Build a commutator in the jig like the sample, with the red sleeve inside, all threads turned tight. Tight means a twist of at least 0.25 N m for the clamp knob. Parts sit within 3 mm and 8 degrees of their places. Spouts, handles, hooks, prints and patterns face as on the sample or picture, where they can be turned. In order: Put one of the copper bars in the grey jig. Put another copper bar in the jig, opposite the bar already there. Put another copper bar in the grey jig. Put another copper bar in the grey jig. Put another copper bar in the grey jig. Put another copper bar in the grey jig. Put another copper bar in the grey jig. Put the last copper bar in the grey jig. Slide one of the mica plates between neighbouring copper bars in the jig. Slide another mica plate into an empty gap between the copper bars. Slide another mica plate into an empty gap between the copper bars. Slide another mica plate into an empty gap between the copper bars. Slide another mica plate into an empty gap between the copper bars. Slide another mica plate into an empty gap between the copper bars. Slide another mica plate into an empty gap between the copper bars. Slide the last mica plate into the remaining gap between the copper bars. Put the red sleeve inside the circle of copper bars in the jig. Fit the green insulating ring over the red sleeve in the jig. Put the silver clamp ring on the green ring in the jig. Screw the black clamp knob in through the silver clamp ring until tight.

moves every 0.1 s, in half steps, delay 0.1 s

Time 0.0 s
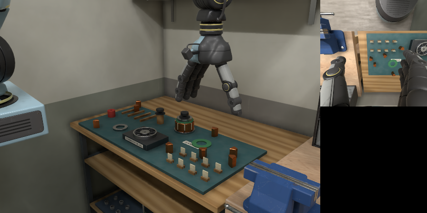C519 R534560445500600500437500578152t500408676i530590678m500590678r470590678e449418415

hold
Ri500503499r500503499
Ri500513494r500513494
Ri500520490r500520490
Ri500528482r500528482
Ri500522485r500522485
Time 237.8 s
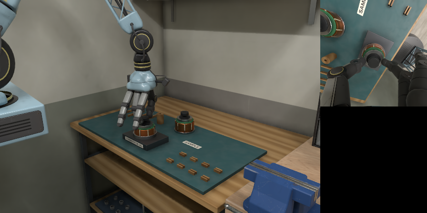C519 R484595509500600500464501407043t500466676i530618662m500532678r470622659e424428493

R500500500500398500500r500502498
R502498500500388500500
R500498500500384500500
R500500500500384500500
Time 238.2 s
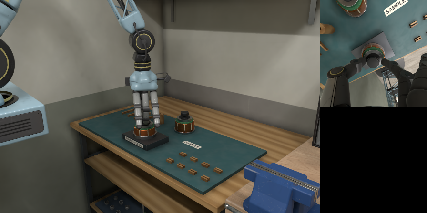C519 R484595509500600500525500403043t500466676i530624657m500532678r470624657e429426487

R500500500500384502500
R500498500500384502500
R502498500502384500500
R500500500502384500500
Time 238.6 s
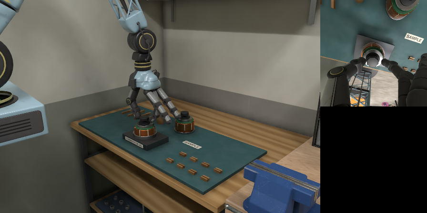C519 R484594509500600499593500462043t500466676i530624657m500532678r470625657e437424477

R500500500500384500500
R498500500500382500500
R498500500500382502500
R500500498500384502500
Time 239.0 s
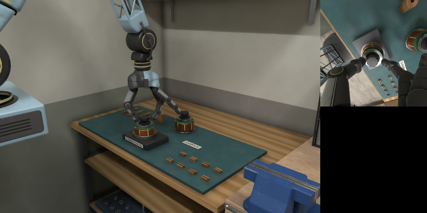C519 R484594509501600500590499544043t500466676i530624657m500532678r470625657e444424470

R500500500502384500500
R500500502502384500500e542506451
R500500500502384500500
R500500500500384500500
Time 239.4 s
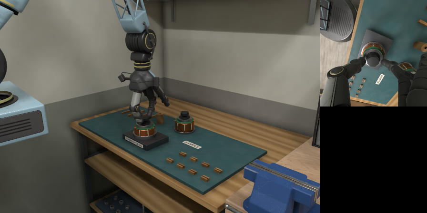C519 R484594509501600500529500596043t500466676i530624657m500532678r470625657e452425461

R500500500500384500500
R498500500500386502500
R500500498502388502500
R500500498502390500500
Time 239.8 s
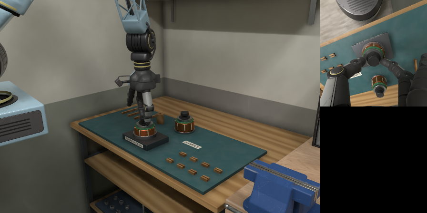C519 R484594509500600500458500591043t500466676i530624657m500532678r470625657e457427454

R500500500502390500500
R498500500500390500500
R502500500500392500500
R500500500500402500500
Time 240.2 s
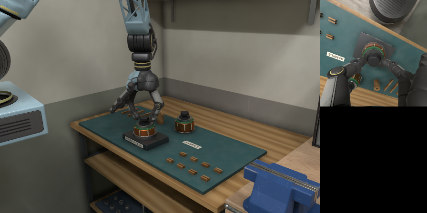C519 R484594509500600500403500525043t500466676i530624657m500532678r470625657e467432443

R500500500500416500500
R500502500500442500500
R500500500500472500500
hold
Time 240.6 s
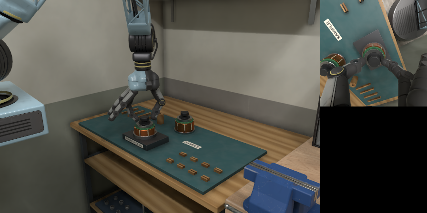C519 R484595508500600500404500473043t500466676i530624657m500532678r470625657e471435438

R498500500
hold
hold
hold
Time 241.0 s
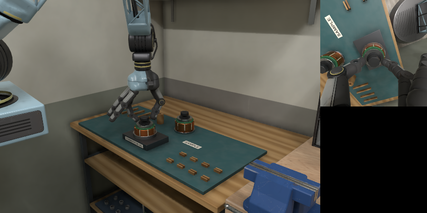C519 R484594508500600500404500473043t500466676i530624657m500532678r470625657e471435438

Rt500504500m500497500
Rt500505500m500495500
Rt500505500
Rt500505500m500495500
Rt500505500m500495500
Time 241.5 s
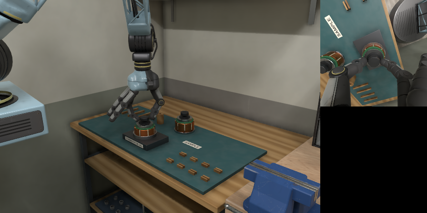C519 R484595508500600500404500473035t500470676i530624657m500528678r470625657e471434438

Rt500505500m500500499
Rt500504499m500493498r500499501
Rt500514495i500496503m500477492r500494505
R500500500t500522491i500493506m500463484r500493506
Rt500525489i500493506m500460481r500493506
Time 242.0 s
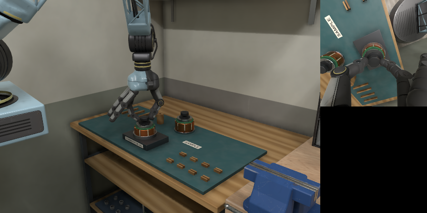C519 R484595508500600500404500473029t500474676i530621660m500526678r470621660e471435438

R500500500500514500500t500526489i500492506m500460481r500492506
R500498500500540500500i500492506r500492506
R500498500500570500500i500492506r500492506
R500500500500592500500i500492505r500492505
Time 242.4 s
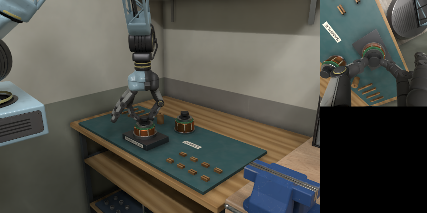C519 R484595508499600500400499498028t500474675i530612667m500525678r470612667e469433441

R500500500500604500500i500492505r500492505
R502498500500608500500i500493504r500492505
R502500502500610500500i500493504r500492504
R502500502498610500500
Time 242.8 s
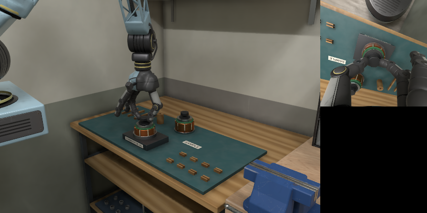C519 R484595508499600501420499560028t500474675i530604672m500525678r470604672e463429447

R502500502498612500500i500495503r500496502e464486542
R502500502498614500500i500496502r500495502
R504500501500616498500
R504500501500616498500
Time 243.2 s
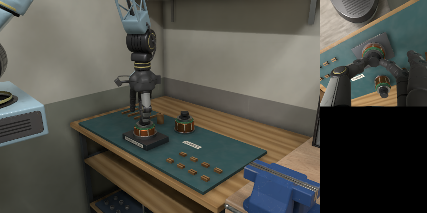C519 R484595508500600501497499600028t500474675i530598675m500525678r470596676e454426458

R504500501498616500500
R504500501498618500500
R504500501498618500500
R504500499500618500500
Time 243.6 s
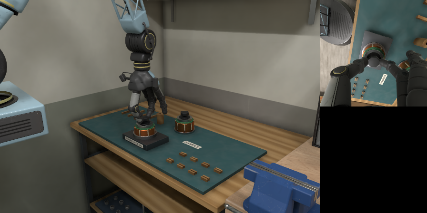C519 R484595509500600501564499577028t500474675i530597676m500525678r470595676e448425465

R504500499500616500500i500499500
R504500499498616500500
R504500499498618500500
R505500497498618500500i500498501m500462482
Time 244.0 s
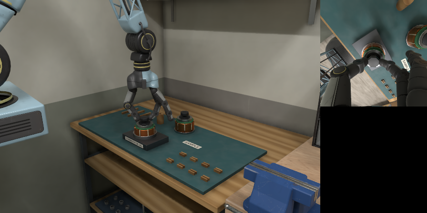C519 R484595509500600500600500494028t500473675i530596676m500524677r470595676e439424475

R505500497498614500500
R503500496498602500500
R502500498498588500500e478504528
R503500496498574500500
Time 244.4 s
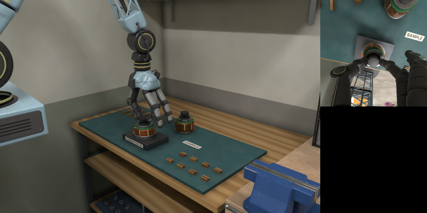C519 R484595509500600500571500430028t500473676i530595677m500524677r470595676e433425482

R503500496500562500500
R503500496500552498500
R503500496500540500500
R501502496498524500500
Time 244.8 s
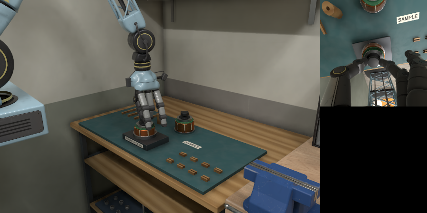C519 R484595509501600500544500410027t500473676i530594677m500523677r470595676e431426485

hold
hold
Rt500526489m500465483
Rt500513496m500482494
Rt500499500m500499500
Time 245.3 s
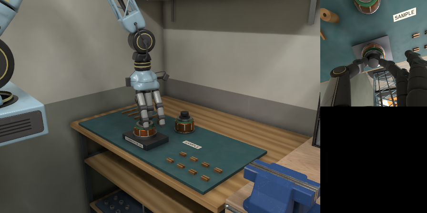C519 R485594509501600500538499407030t500471676i530594677m500524678r470595676e430426486

Rm500501500
hold
R498502498t500500499m500501500
Rm500501500
Rt500496500i500504498m500506500r500504498
Rt500492500i500517491m500509500r500515492
Rt500491500i500521488r500520489
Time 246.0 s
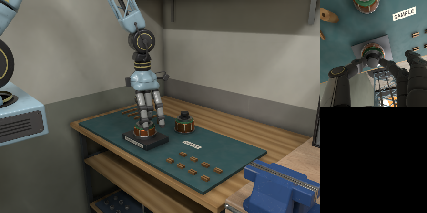C519 R484595509501600499537499407034t500469675i530595677m500527678r470595676e430426486

Rt500494500i500520487r500520488
Rt500499500i500513491r500515489
Ri500510492r500510492
R500494500i500507494
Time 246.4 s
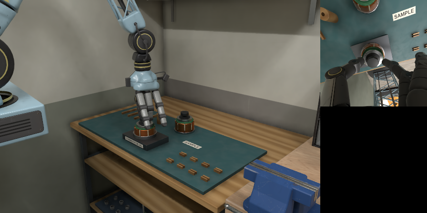C519 R484595508501600499537499407049t500462676i530619662m500534678r470619662e430426486

R500484500
R498468500r500504496
R498452498
R493438493i500501499
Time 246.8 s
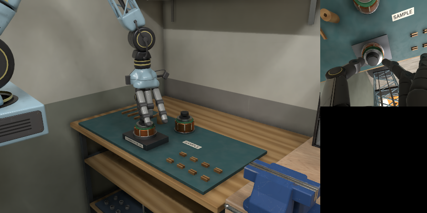C519 R484590509501600499537499407048t500463676i530624658m500534678r470622659e426423483

R488430488r500504496
R481432484
R477438481
R481450482
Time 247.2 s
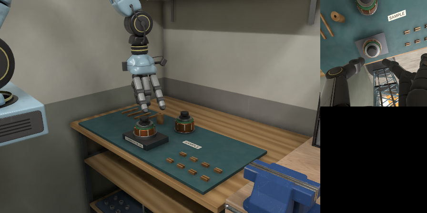C519 R481577506501600500537499407048t500463676i530625657m500534678r470621660e417415474

R484460487
R491476492
hold
hold
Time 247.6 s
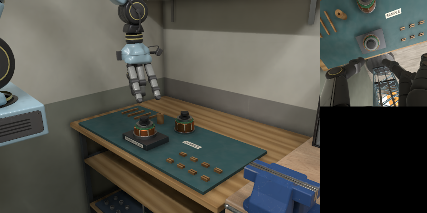C519 R479570503501600500538499407048t500463676i530625657m500534678r470621660e413412468

hold
hold
hold
hold
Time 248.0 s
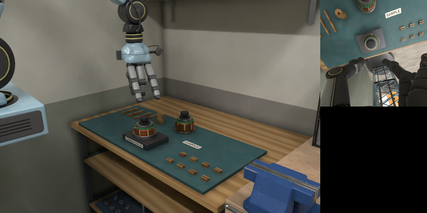C519 R479570503500600499538499407048t500463676i530625657m500534678r470621660e413412469

hold
hold
hold
hold
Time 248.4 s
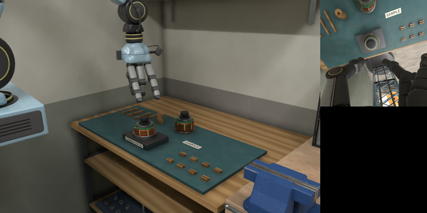C519 R479570503500600499538499407048t500463676i530625657m500534678r470621660e413412469

hold
hold
hold
hold
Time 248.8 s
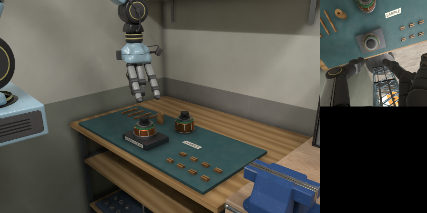C519 R479570503500600499538499407048t500463676i530625657m500534678r470621660e413412469

done
